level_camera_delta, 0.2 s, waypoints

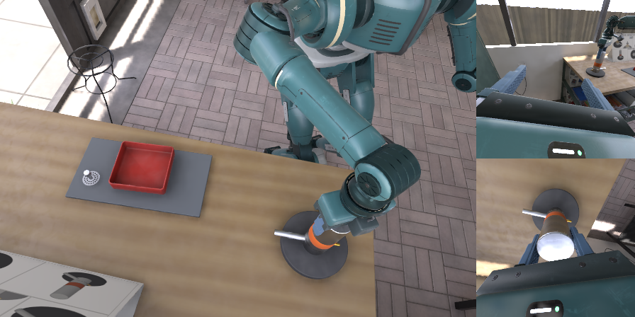R 216 555 185, 0 100 -1, 96 0 26, 56. L 729 439 471, -43 7 -90, -88 22 43, 110. Base. Camera 1504, 5 86 50, 100 -6 0

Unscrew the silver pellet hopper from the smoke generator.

R500500501500495501490 L500500500 B500500500
